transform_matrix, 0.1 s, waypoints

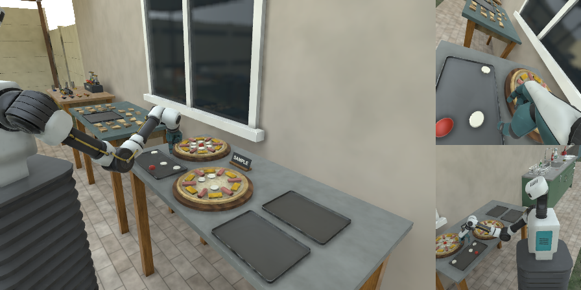R 618 -240 82, -2 3 -100, 90 44 0, 30, tips 15 16 125, 15 78 126, 7 44 74, -10 40 66, -22 39 60. Base. Camera -453 -925 585, 87 35 -36, 37 -93 0
matrix: -0.437 0.899 -0.020 0.618 0.899 0.437 0.033 -0.240 0.038 -0.004 -0.999 0.082; gripper: 0.030; thumb: 0.015 0.016 0.125; index: 0.015 0.078 0.126; middle: 0.007 0.044 0.074; ring: -0.010 0.040 0.066; little: -0.022 0.039 0.060
base: 0.000 0.000 0.000

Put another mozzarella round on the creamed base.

matrix: -0.285 0.958 -0.022 0.649 0.955 0.286 0.075 -0.163 0.078 0.001 -0.997 0.080; gripper: 0.031; thumb: 0.015 0.015 0.125; middle: 0.007 0.044 0.073; little: -0.021 0.039 0.060
